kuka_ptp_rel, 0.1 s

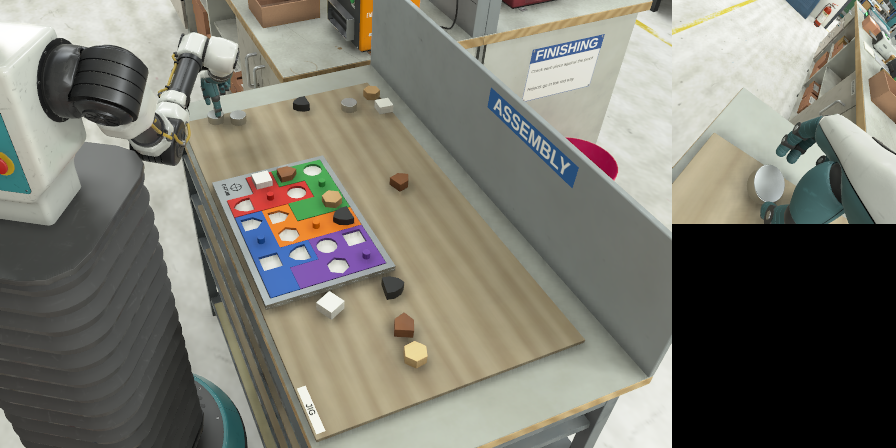R joints 34 -9 69 10 -71 -31, 608 -96 55, 0 0 -100, 84 55 0, 51, tips 15 14 124, 24 79 125, 6 80 125, -10 40 66, -21 39 59. Torso joints 449. Base. Camera -797 -688 1021, 72 14 -68, 19 -98 0

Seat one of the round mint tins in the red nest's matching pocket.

PTP_REL {A1 -0.21, A2 -0.04, A3 0.41, A4 -0.05, A5 -0.20, A6 0.02}
GRIP(50.3)
